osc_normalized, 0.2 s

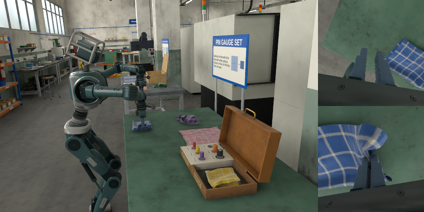R 387 -127 47, 0 2 -100, -2 -100 -2, 3. L 418 215 198, 0 1 -100, 33 -94 -1, 16. Base. Camera 260 -1810 634, 14 96 -26, 99 -16 -5

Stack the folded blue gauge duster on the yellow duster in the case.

[-0.001, 0.026, 0.066, -0.011, -0.001, 0.002, 1.00, 0.000, 0.000, 0.000, 0.000, 0.000, 0.000, 0.71, 0.000, 0.000, 0.000]
